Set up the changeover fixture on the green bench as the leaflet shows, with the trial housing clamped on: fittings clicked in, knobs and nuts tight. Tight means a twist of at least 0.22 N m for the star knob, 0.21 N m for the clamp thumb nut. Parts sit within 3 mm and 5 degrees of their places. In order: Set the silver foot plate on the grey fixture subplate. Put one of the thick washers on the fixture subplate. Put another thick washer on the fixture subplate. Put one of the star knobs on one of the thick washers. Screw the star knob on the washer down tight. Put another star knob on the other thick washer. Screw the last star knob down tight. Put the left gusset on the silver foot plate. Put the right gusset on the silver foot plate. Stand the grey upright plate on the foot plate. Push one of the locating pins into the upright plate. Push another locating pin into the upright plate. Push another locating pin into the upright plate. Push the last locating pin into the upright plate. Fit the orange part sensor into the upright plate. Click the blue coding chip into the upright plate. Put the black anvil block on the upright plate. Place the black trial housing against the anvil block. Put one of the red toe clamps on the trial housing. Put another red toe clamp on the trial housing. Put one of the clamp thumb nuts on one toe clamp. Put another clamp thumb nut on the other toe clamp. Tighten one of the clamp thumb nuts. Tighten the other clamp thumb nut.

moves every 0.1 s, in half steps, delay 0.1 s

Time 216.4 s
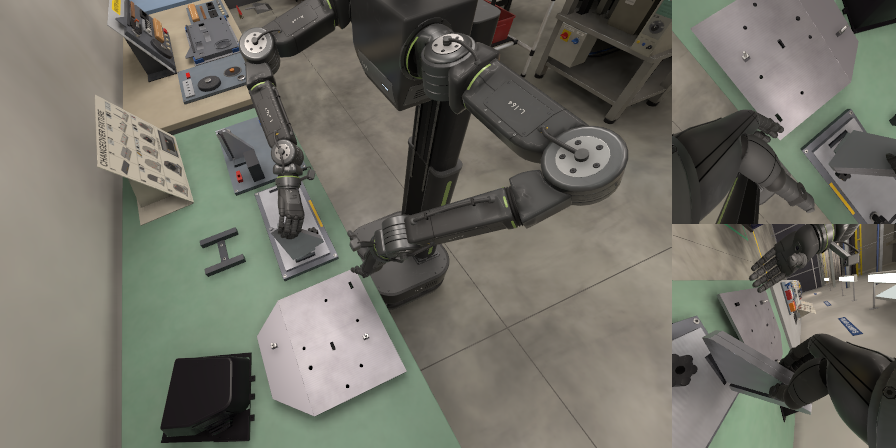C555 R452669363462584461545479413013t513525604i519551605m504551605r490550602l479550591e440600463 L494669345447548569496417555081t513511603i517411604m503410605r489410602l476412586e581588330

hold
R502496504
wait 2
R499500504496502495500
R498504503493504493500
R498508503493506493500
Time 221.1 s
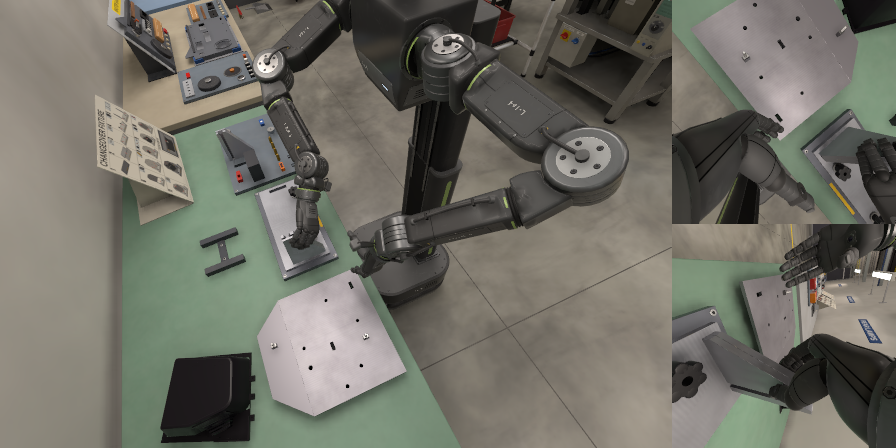C555 R457674359441576472543500410015t513524604i518552605m506552605r490552603l478551592e447611456 L494669345447548569496417555081t513511603i517411604m503410605r489410602l476412586e581588330

R515484510m500501499r500501500l499501500e500510507
R527468517t500500499i500501500m500501500r500501500l500502500e496510512
R545444527t500493500i500507500m500507500r500507499l500507500e493514520
R548432539t500490500i500512499m499511500r500511499l500513500e487502522
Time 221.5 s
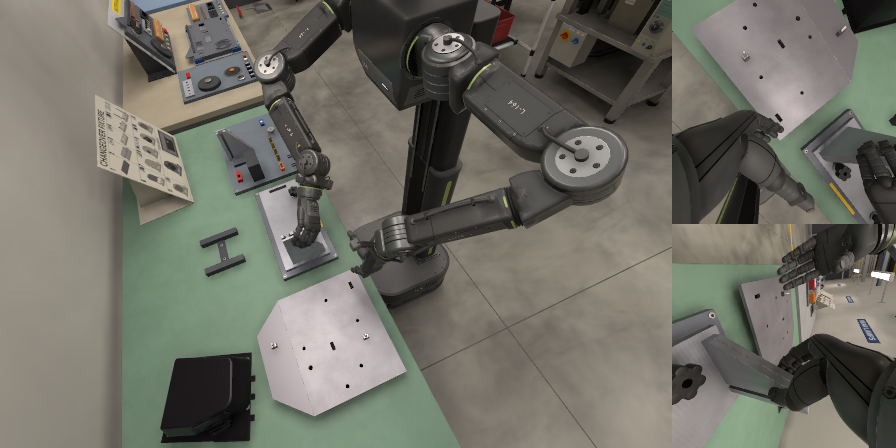C555 R459672360441576472543500410019t513523604i519554606m506554605r490553603l477553592e447613458 L493669345447548569496416555081t513511603i517411604m503410605r489410602l476412586e580588330

R520446566499500502500t500493500i499509499m498508499r500509500l499510500e470490545
R480470594500502503500t500498501i499503500m498503500r500504500
R449490613t500501500
R434498625499502502500r499500500
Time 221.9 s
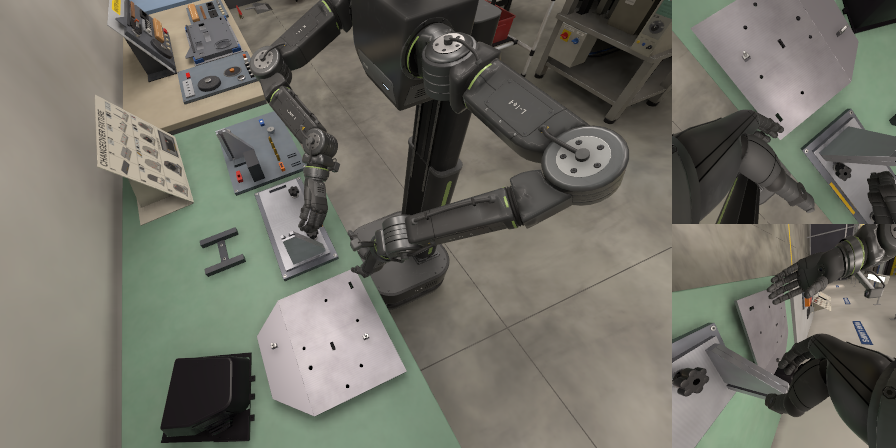C555 R463663369440575472543500409037t513515604i518564605m504563605r490563602l477565592e442612466 L494669345447548569496416555081t513511603i517411604m503410605r489410602l476412586e580588330

R430500627499502502500e460484629
R430500629e469480633
R431500628500502503500e478472631
R431500628
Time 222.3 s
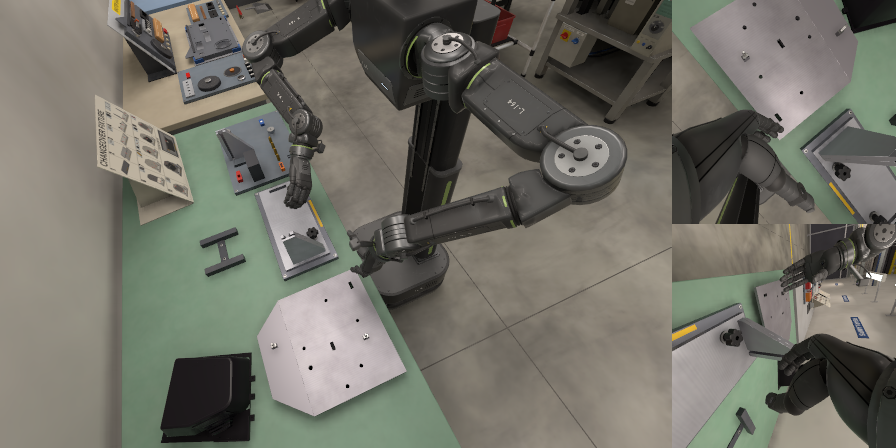C555 R452663389439574472542500409034t513516604i518563606m504563606r489563602l477565592e435610487 L493669345447548569496417555081t513511603i517411604m503410605r489410602l476412586e580588330

R431502628
R431502628500502500500
R430502629499502502500
R430502629
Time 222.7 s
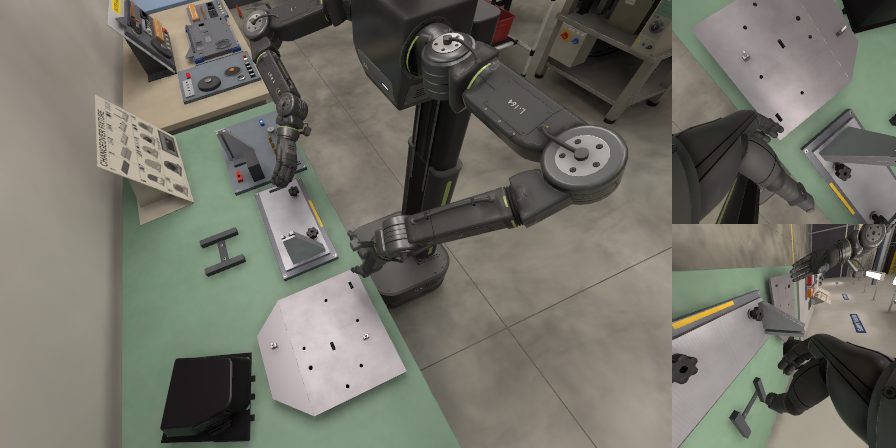C555 R440663410438573472541500409034t513516604i518563606m504563606r489563602l477565592e434606510 L494669345447548569496416555081t513511603i517411604m503410605r489410602l476412586e580588330

R430502629500502503500e536458621
R431500628500504503500e542456611
R432500626
R432500626
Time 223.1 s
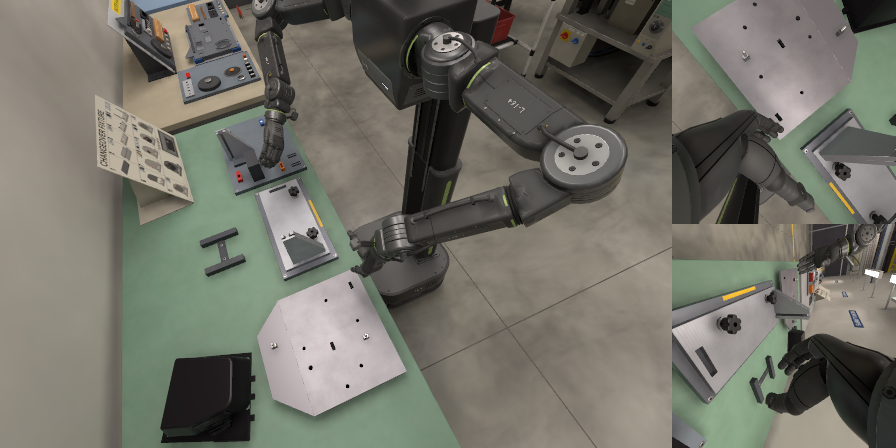C555 R428663431437572472540500408034t513516604i518563606m504563606r489563602l477565592e440600531 L494669345447548569496417555081t513511603i517411604m503410605r489410602l476412586e580588330

R432500626499502502500
R431500628
R432502626499502502500
R432500626
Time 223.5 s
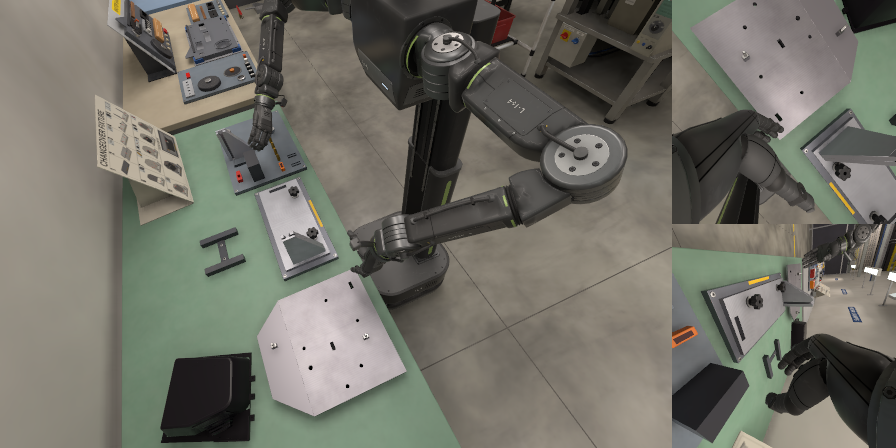C555 R417663451436572472539500408034t513516604i518563606m504563606r489563602l477565592e449593546 L494669345447548569496417555081t513511603i517411604m503410605r489410602l476412586e580588330

R431500625499504502500
R432502621e528470527
R434510600e517492517
R438522574502502501500e503514502 Le500504503
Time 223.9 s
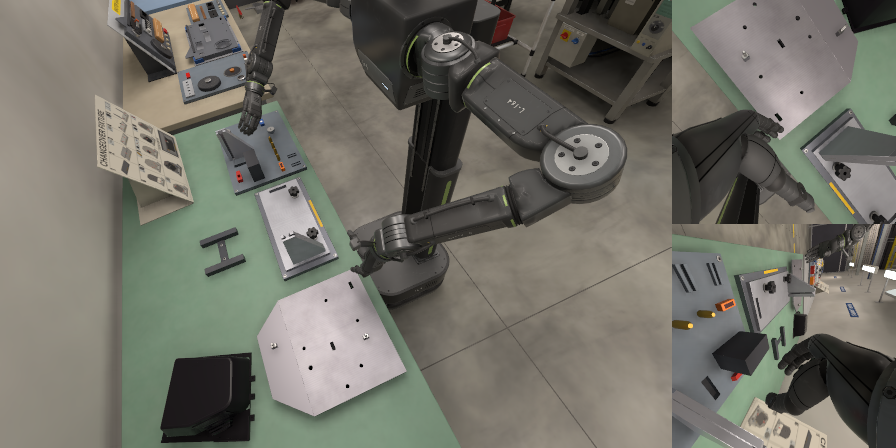C555 R405664472435571472538499408034t513516604i518563606m504563606r489563602l477565592e455585553 L493669345447548569496417555081t513511603i517411604m503410605r489410602l476412586e580588330

R443532538e486528488 Le500504503
R453536511e479532478
R471528499
R488514496
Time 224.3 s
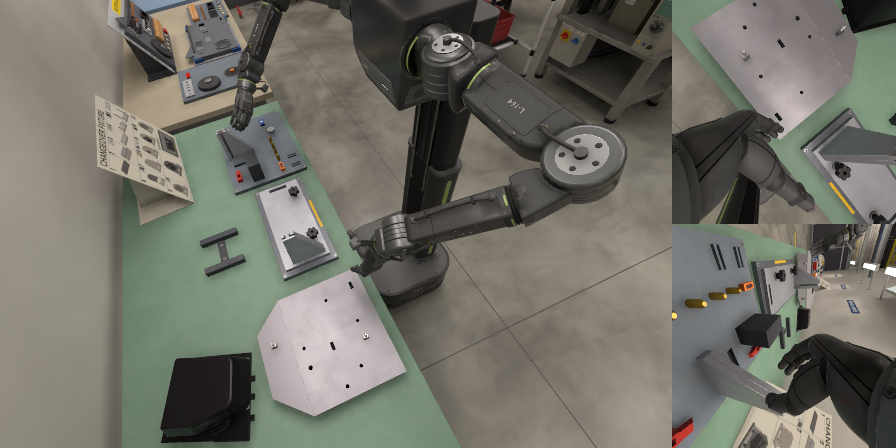C555 R395668481435571473538499407034t513516604i518563606m504563606r489563602l477565592e454589553 L493668345447549569496417555081t513511603i517411604m503410605r489410602l476412586e581589330

R498504499
hold
hold
hold
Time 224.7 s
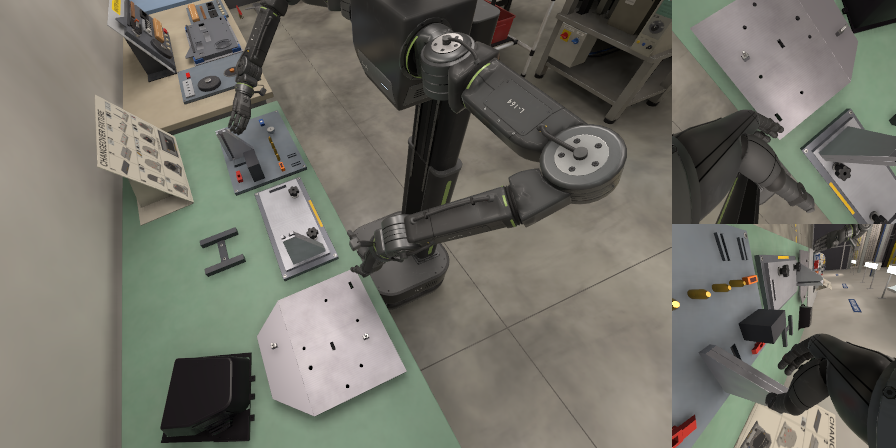C555 R393670480435571473538500407034t513516604i518563606m504563606r489563602l477565592e453590551 L493669345447548569496417555081t513511603i517411604m503410605r489410602l476412586e581588330

hold
hold
hold
R503500500
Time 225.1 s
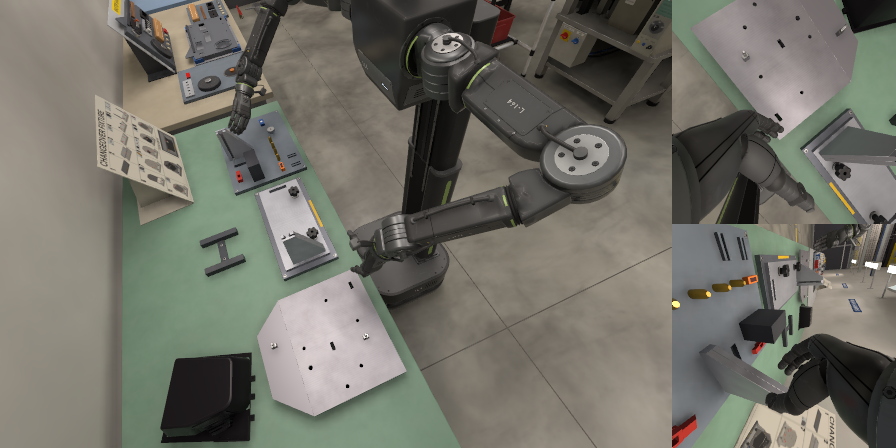C555 R393670480434571473538500407034t513516604i518563606m504563606r489563602l477565592e453590551 L493669345447548569496417555081t513511603i517411604m503410605r489410602l476412586e580588330

hold
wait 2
R492508494
R481518489
R472528485
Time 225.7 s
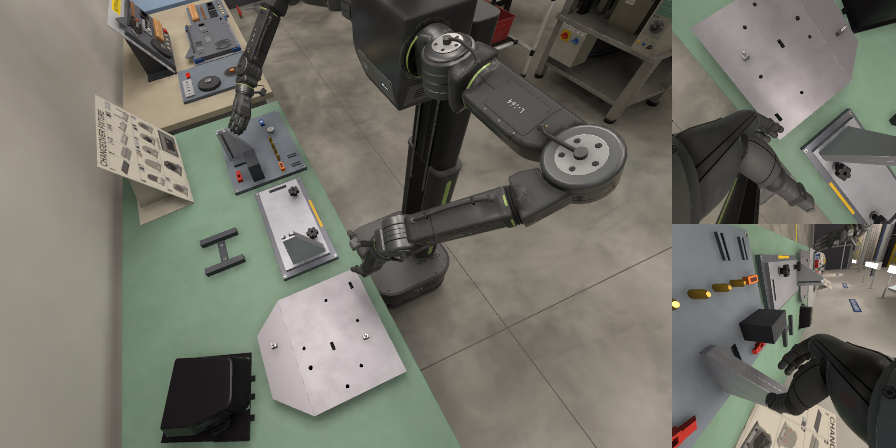C555 R393671480434571473538500407034t513516604i518563606m504563606r489563602l477565592e453591551 L493669345447548569496417555081t513511603i517411604m503410605r489410602l476412586e581588330

R468532482t500502501i500496500m499497500r500497500l500497500
R472530485t500504501i500494500m499494500r500495500l500495500
R476524488t500504500i500494500r500495500l500495500
R486516495t500506500i500494500m500494500r500495500l500495500
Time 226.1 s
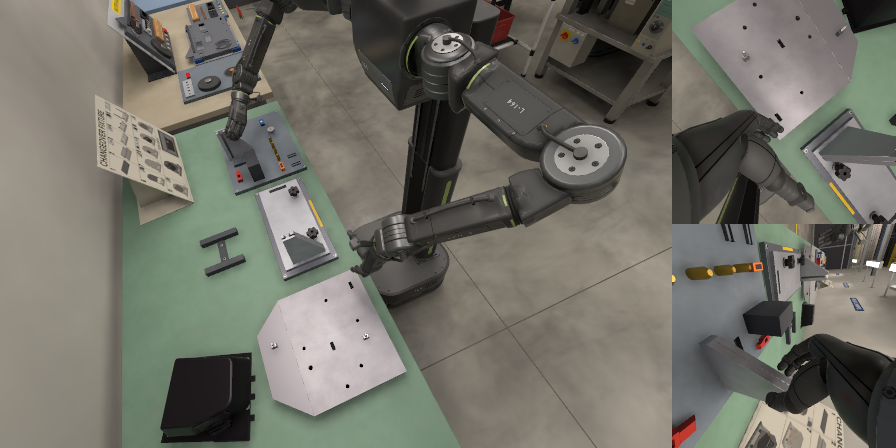C555 R388676477435571473538500407030t513517605i518560606m503560606r489561602l477562592e449595546 L493669345447549569496417555081t513511603i517411604m503410605r489410602l476412586e580588330

R494508498502500501500t500506500i500494500m500494500r500495500l500495500
Ri500494500m500494500r500495500l500495500
Rt500505500i500494500m500494500r500495500l500495500
Rt500511497i500494498m501497498r500492500l500492500
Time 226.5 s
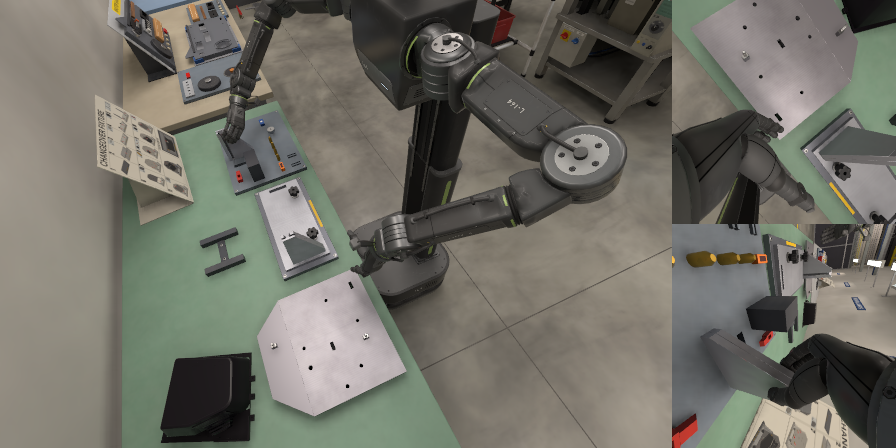C555 R386678476434571473538500407018t513523605i518553606m503553606r489554602l477556592e447596543 L494669345447548569496417555081t513511603i517411604m503410605r489410602l476412586e581588330

Rt503530487i499485494m501493496l500494500
Rt506544473i499477488m501489494r501493497
Rt507547468i499475487m500488494r502491496l501497499
R502494501t507547468i499473486m500486494l501496499
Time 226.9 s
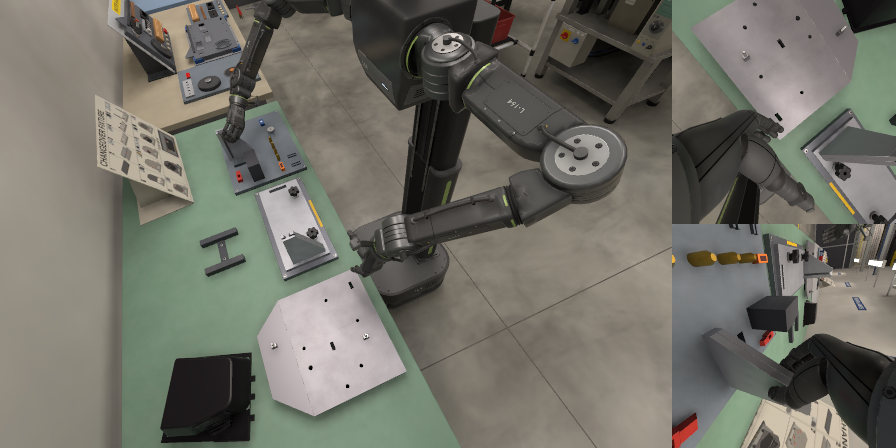C555 R386678476434571474538501407014t513525605i517551605m504551605r489551603l476550592e447596543 L493669345447548569496417555081t513511603i517411604m503410605r489410602l476412586e581588330

R503484500r501492497
R503472500t507546468
R503458500
R503438500
